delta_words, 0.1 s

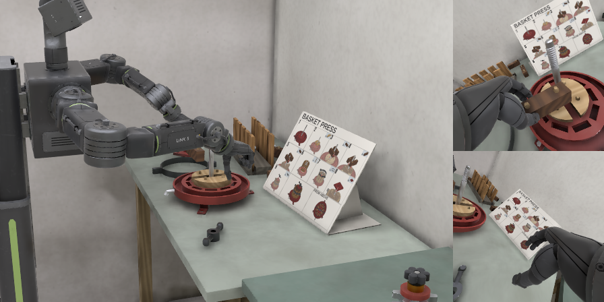R 37 619 1753, 13 96 24, 72 -26 65, 59, tips 12 4 105, 20 75 105, 6 75 106, -9 34 55, -18 33 50. L -111 685 2180, 11 96 -25, -91 0 -42, 23, tips 13 -22 104, 20 -57 105, 5 -57 105, -8 -34 48, -18 -34 43. Base. Camera 847, 0 31 95, 100 -1 0

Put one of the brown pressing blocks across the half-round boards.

R right 0 tipaway 0 open 1t500500500i500500500m500500500r500500499l500500500 L right 22 down 18 near 42 cw 5 close 15t502479493i499510497m499510497r500500500l500500500 B500500500
